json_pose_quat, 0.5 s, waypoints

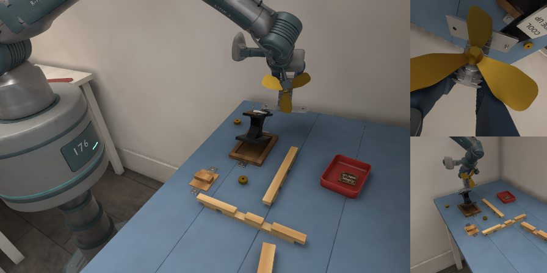R 719 290 981, 1 69 -72, -100 3 2, 39. Base. Camera 733 -509 1340, -28 77 -58, 96 25 -12
{"arm": {"position": [0.719, 0.290, 0.981], "rotation": [0.262, -0.644, 0.668, 0.267], "gripper": 0.039}, "base": [0.000, 0.000, 0.000]}

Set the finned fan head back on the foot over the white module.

{"arm": {"position": [0.717, 0.281, 0.984], "rotation": [0.296, -0.632, 0.659, 0.281], "gripper": 0.031}}
